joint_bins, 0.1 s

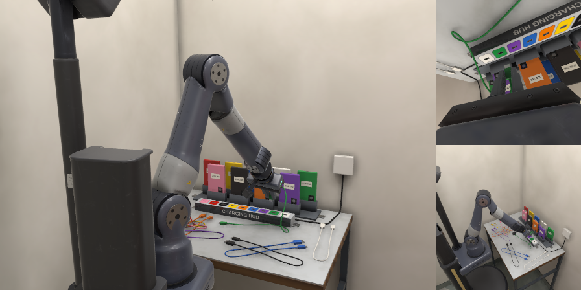R joints 31 29 108 80 16 -90, 514 -205 107, 66 -9 -74, 22 97 8, 15. Torso joints 494. Base. Camera -804 -391 590, 94 27 -22, 27 -96 -1

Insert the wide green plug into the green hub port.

128 133 127 139 126 115 1 128 128 128 128
